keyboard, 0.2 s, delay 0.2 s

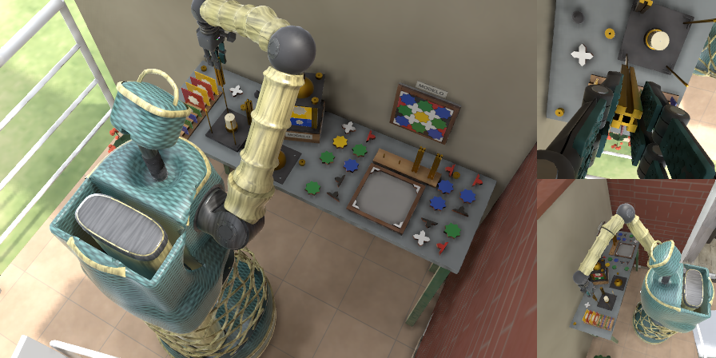R -265 1364 1255, 0 100 0, -53 0 -85, 19. Base. Camera 1678, -5 87 49, 100 6 0

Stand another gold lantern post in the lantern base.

> f1 x10
